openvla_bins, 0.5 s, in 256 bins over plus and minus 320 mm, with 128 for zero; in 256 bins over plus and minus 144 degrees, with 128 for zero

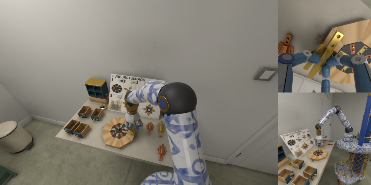R -40 227 752, -1 79 62, -98 -14 16, 11, tips 0 -18 132, 8 8 130, -8 8 129. Base. Camera 717, 0 -78 -63

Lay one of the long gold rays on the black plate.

100 109 154 128 128 129 0 128 128 128 126 129 127 130 129 127 128 128 128
